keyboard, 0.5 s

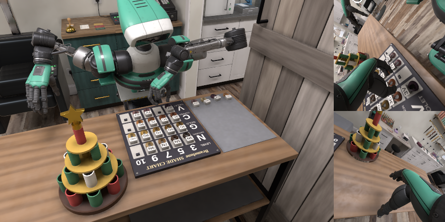R -436 479 708, 0 100 -1, -4 -1 -100, 96, tips 15 -12 123, 21 106 124, 4 106 125, -13 107 122, -28 104 102. L -24 563 835, 14 98 -15, 94 -9 32, 38, tips 15 -20 125, 24 -73 125, 6 -73 125, -10 -40 66, -22 -39 59. Base. Camera 1503, 0 60 80, 100 0 0

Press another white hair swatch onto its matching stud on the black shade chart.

L> d103 f4 w45 k1 e4 j4
